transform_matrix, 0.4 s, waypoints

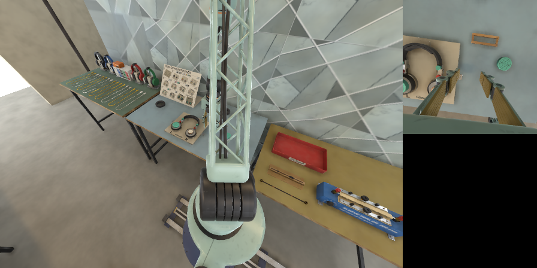R 324 -490 84, 2 0 -100, -100 0 -2, 67. Base. Camera 20 143 792, 34 -57 -75, -86 -52 0
matrix: 0.000 -1.000 0.022 0.324 -1.000 0.001 0.002 -0.490 -0.002 -0.022 -1.000 0.084; gripper: 0.067
base: 0.000 0.000 0.000

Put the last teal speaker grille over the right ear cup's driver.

matrix: -0.002 -1.000 0.001 0.196 -1.000 0.002 0.000 -0.535 0.000 -0.001 -1.000 0.061
